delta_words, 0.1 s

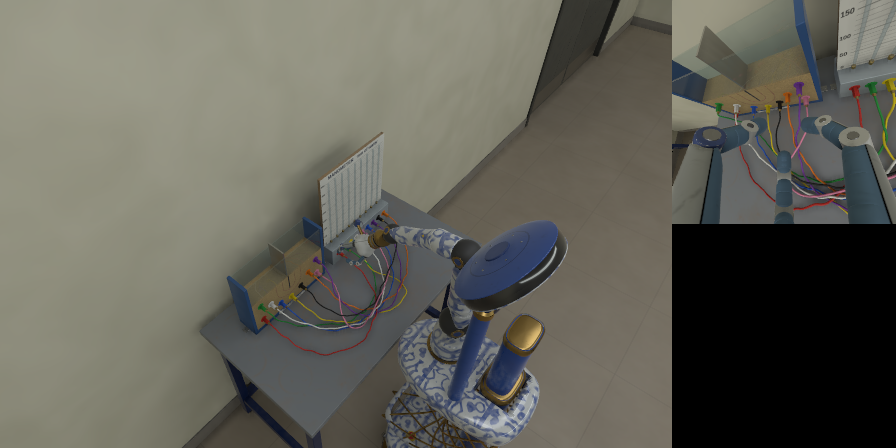R -1 1462 1229, -68 69 24, 73 64 23, 45, tips 0 -30 147, 27 15 147, -26 15 147. Base. Camera 1768, -2 72 69, 100 3 0

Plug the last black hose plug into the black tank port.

R right 33 up 18 tipaway 6 ccw 3 tipright 4 close 1t500500500i501500500m500500500 B500500500
